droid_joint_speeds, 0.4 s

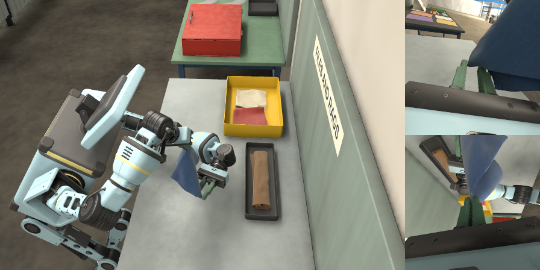R joints 158 37 -77 81 117 -91 151, 535 -144 359, 31 46 -83, -95 15 -27, 3. L joints 114 -10 -54 32 135 -79 -78, 582 -181 155, -40 -91 -11, -92 40 0, 21. Torso joints 304. Base. Camera 706 -1137 1276, -9 75 -65, 100 9 -3

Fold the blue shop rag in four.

[0.00, 0.00, 0.00, 0.00, 0.00, 0.00, 0.00, 1.00, 0.01, -0.02, 0.00, -0.02, 0.00, 0.00, 0.00, 0.83, 0.000, 0.000, 0.000, 0.000]
